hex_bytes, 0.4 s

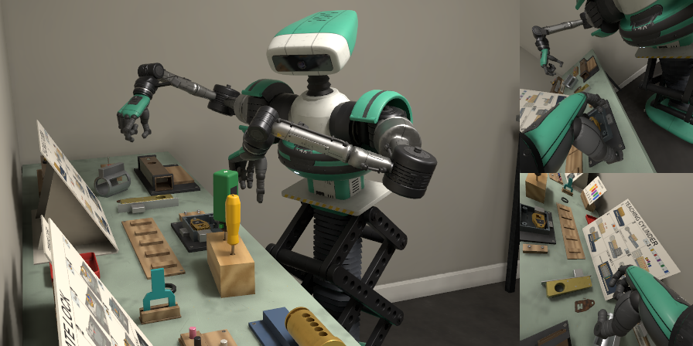R -366 397 1843, -1 100 0, -42 -1 -91, 30, tips 16 16 107, 16 78 108, 6 44 74, -10 41 66, -22 39 59. L -23 444 1480, -2 100 7, 35 8 -94, 82, tips 15 2 124, 24 -95 125, 7 -96 125, -10 -41 66, -21 -40 59. Base. Camera 577, 0 26 97, 100 1 0

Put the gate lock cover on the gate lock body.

800800800800800800B14800800800800800800800800800800800800800800800A579AC6BB80080080023680080080080080080080080080080080D7FD7FB80E80A800800800
